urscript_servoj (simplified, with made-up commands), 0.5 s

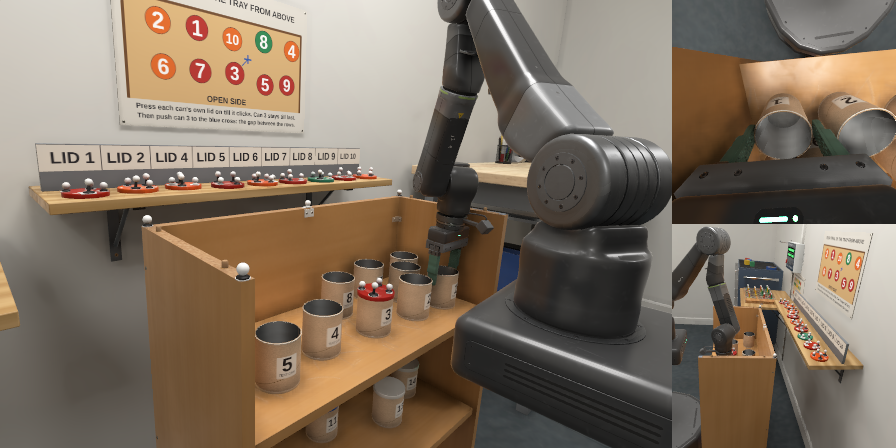R joints 29 52 107 4 18 -30, 376 -244 72, 5 0 -100, 5 100 0, 79. Torso joints 386. Base. Camera -37 589 390, 66 -72 -22, -73 -68 4
servoj([0.5076, 0.9022, 1.8747, 0.0785, 0.3193, -0.5318])
rq_move(73)
set_torso([0.386])
set_base([0.000, 0.000, 0.0000])

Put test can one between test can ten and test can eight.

servoj([0.5084, 0.8834, 1.8744, 0.0755, 0.3399, -0.5295])
rq_move(110)
